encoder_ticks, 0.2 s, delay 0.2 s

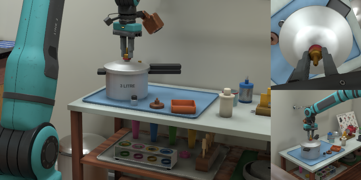R joints 8 16 103 0 61 24, 765 -101 172, 0 0 -100, 53 85 0, 25. Camera -851 -454 488, 95 19 -27, 20 -98 1
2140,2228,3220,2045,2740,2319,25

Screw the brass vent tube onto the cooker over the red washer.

2141,2229,3220,2046,2740,2313,40
